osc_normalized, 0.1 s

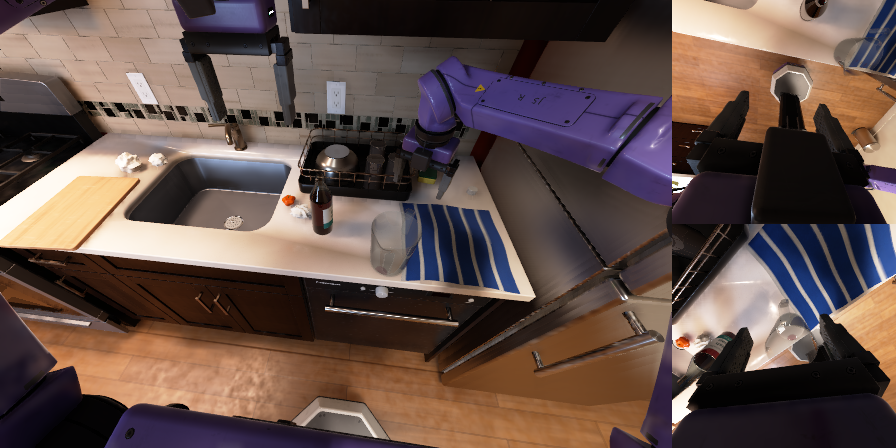R 587 -129 1146, 12 -7 -99, -48 -88 0, 94. L 460 168 1351, 0 0 -100, 0 -100 0, 94. Camera 128 9 1505, 65 8 -75, 12 -99 0

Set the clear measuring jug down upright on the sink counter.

done
